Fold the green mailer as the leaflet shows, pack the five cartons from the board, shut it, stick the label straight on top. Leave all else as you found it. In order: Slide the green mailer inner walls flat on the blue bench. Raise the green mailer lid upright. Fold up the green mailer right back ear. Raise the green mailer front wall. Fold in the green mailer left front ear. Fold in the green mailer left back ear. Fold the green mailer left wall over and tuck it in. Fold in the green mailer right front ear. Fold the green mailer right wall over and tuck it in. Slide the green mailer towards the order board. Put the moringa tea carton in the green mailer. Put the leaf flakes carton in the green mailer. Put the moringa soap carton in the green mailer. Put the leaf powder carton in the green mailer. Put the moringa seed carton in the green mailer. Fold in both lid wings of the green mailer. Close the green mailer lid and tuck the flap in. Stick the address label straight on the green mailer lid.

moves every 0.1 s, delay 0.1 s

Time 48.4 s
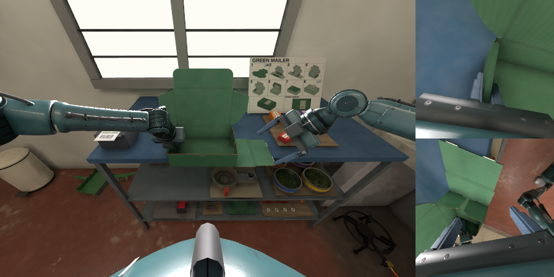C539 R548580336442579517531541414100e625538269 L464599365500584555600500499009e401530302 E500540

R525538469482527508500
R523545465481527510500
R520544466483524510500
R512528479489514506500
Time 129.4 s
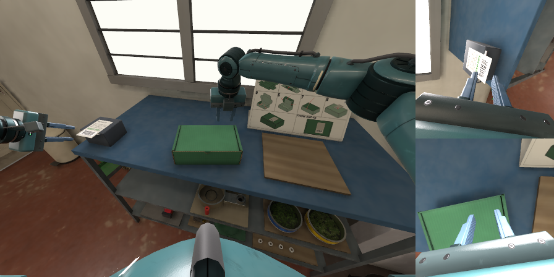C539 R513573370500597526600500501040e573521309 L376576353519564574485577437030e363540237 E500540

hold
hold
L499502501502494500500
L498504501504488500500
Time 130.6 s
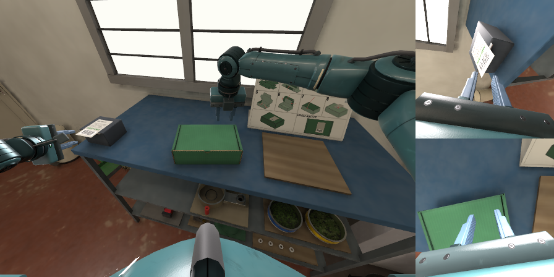C539 R513573369500597526600500501040e573520309 L375580353488543589505590457030e363542233 E500540

L499507499514504501500
L500505500513505501500
L501504501510507501500
L501502501507507500500
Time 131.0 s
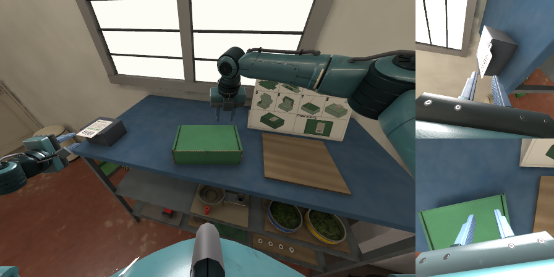C539 R513573369500597526600500501040e573520309 L375583353494524597502597476030e363545231 E500540

L500502501505507500500
L500502501505507500500
L500502501504507500500
L500501501503507500500
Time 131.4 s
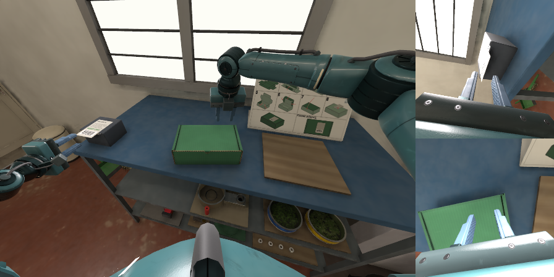C539 R513573369500597526600500501040e573520309 L375584354504516599500599484030e364548230 E500540

L500501501503508500500
L500501503503510500500
L501501506502513500500
L503501505501511499500
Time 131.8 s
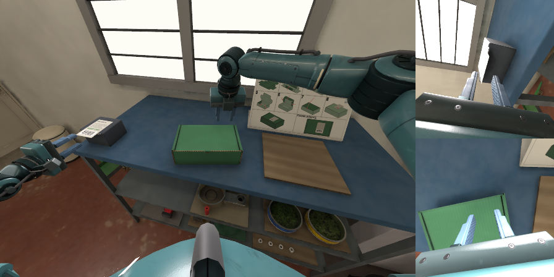C539 R513573369500597526600500501040e573520309 L375585355518512598497599488030e363545233 E500540

hold
L501500500500501500500
hold
hold
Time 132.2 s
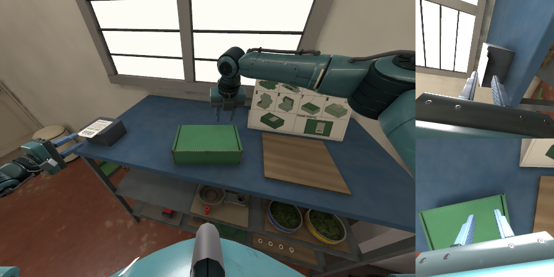C539 R513573369500597526600500501040e573520309 L376585356525512596497599489030e363543237 E500540

L501500504
L502501510
L504502515
L504502516e501494520
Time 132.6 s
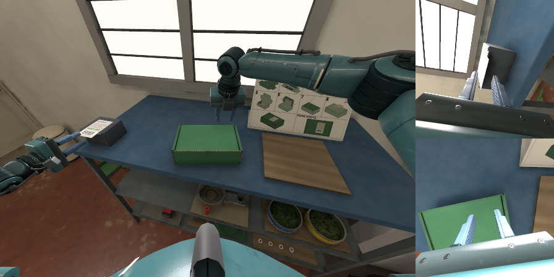C539 R513573369500597526600500501040e573520309 L377585359525512596497599489030e363541240 E500540

Re500501501 L503502511e501499512
hold
hold
hold
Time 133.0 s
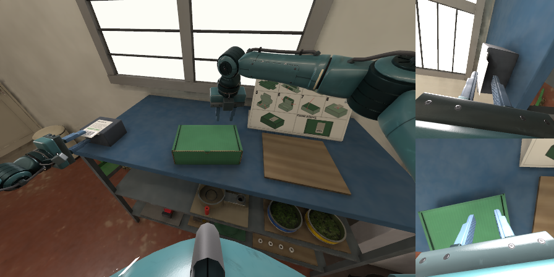C539 R513573369500597526600500501040e573520309 L378586362525512596497599489030e364540245 E500540

hold
hold
L500500500500500500470
hold
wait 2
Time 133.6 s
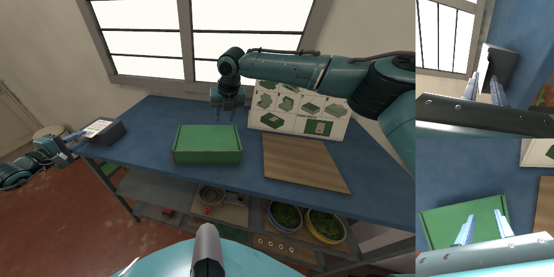C539 R513573369500597526600500501040e573520309 L378586362525512596497599489020e363540245 E500540

hold
hold
L501498500
L506480500
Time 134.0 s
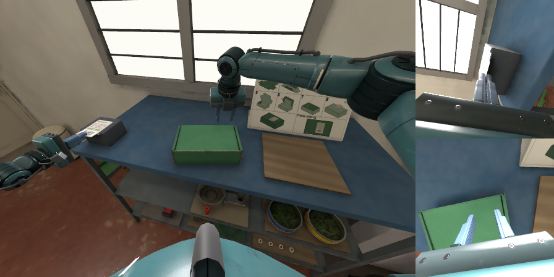C539 R513573369499597526600500501040e573520309 L378584363525510596497599490000e363540245 E500540

L512461499499499500500
L519467498
L523486498500499500500
L526496498500499500500
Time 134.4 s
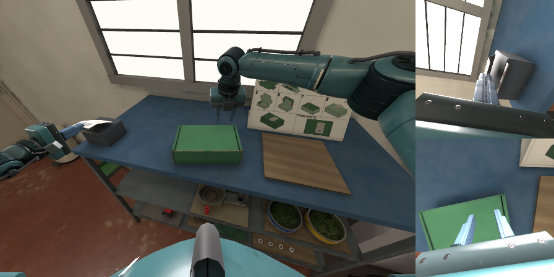C539 R513573369499597526600500501040e573520309 L382573362524512596497599489000e363541239 E500540

L527497497500499500500
L528497497500498500500
L530498497
L531500497500498500500
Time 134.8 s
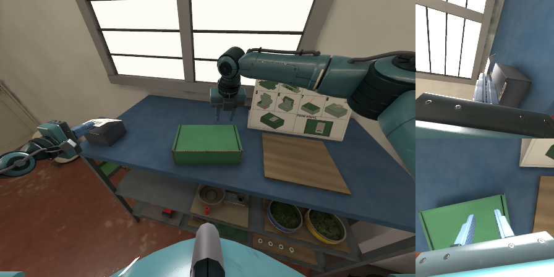C539 R513573369500597526600500501040e573520309 L394571361522511597498599489000e363541239 E500540

L533500497500498500500
L543499496500498500500
L552498495500497501500
L556499494499496501500
